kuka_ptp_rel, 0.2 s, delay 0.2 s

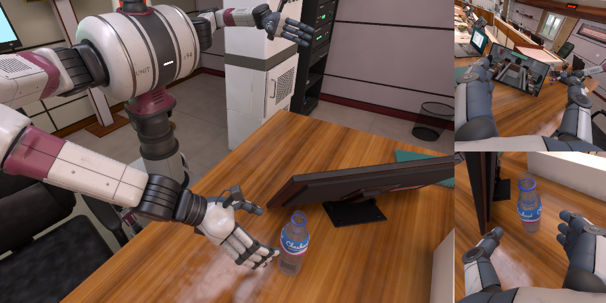R joints 121 45 34 106 -46 10 58, 646 -171 153, 61 57 -55, 69 -73 0, 95, tips 0 -57 145, 23 56 147, 0 56 147, -23 56 147. L joints 100 130 96 141 -18 -25 38, 394 362 423, 82 -56 -7, -53 -81 26, 126, tips 0 76 145, 23 -74 147, 0 -74 147, -23 -74 147. Torso joints 187. Camera 804 -448 611, -52 60 -61, 77 64 -4

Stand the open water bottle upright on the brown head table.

R: PTP_REL {A1 -3.78, A2 -2.81, A3 2.39, A4 -3.84, A5 0.00, A6 0.25, A7 0.55}
R: GRIP(80.1)
R: SET_thumb({thumb_x 0.0, thumb_y -7.8, thumb_z 0.1})
R: SET_index({index_x 0.0, index_y 1.2, index_z 0.0})
R: SET_middle({middle_x 0.0, middle_y 1.2, middle_z 0.0})
R: SET_ring({ring_x 0.0, ring_y 1.2, ring_z 0.0})
L: PTP_REL {A1 0.05, A2 0.06, A3 -0.03, A4 -0.02, A5 0.02, A6 -0.07, A7 -0.03}
